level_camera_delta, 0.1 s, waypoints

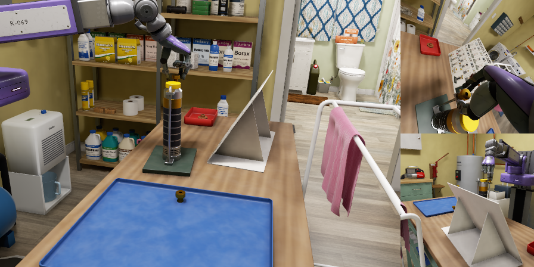R -70 218 1138, -1 100 -2, 84 1 54, 33, tips 15 24 122, 24 71 123, 7 72 123, -8 31 77, -18 33 69. Base. Camera 503, 2 34 94, 100 -5 0

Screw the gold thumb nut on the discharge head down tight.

R501499499501431500501t500499500i500500500m500500500r500500500l500500501 B500500500
